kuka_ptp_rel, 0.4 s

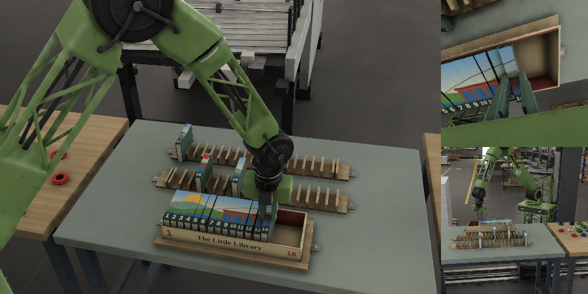R joints 15 39 113 0 27 -50, 765 -184 80, 1 -1 -100, 58 -81 1, 18. Torso joints 641. Base. Camera 199 -758 933, 48 64 -61, 77 -63 -6

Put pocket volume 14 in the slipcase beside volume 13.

PTP_REL {A1 0.01, A2 -0.05, A3 0.00, A4 -0.02, A5 0.02, A6 0.00}
GRIP(28.5)
